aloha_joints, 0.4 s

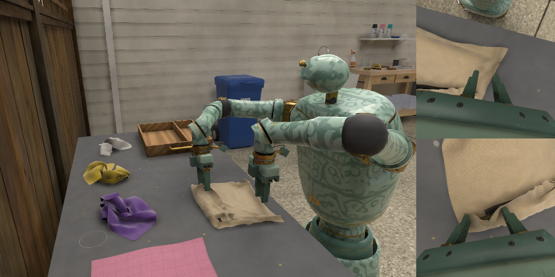R joints 110 34 -95 92 125 -89 83, 580 -116 32, 0 23 -97, 0 97 23, 68. L joints 135 29 -111 117 134 -88 106, 460 99 82, 0 0 -100, 1 100 0, 30. Torso joints 166. Base. Camera 886 816 563, -31 -89 -33, -94 33 0
[2.348, 0.508, -1.940, 2.038, 2.341, -1.528, 1.844, 0.27, 1.924, 0.593, -1.662, 1.610, 2.189, -1.558, 1.454, 0.62, 0.166, 0.000, 0.000, 0.000]

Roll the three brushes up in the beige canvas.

[2.348, 0.508, -1.940, 2.038, 2.341, -1.528, 1.844, 0.27, 1.935, 0.602, -1.675, 1.660, 2.179, -1.559, 1.494, 0.62, 0.166, 0.000, 0.000, 0.000]
